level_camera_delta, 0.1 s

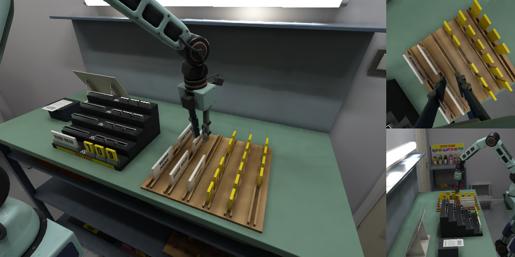R 29 368 549, 11 99 11, 75 -1 -66, 30. Base. Camera 505, 0 53 85, 100 -1 0

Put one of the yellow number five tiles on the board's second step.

R553504492501485499500 B500500500
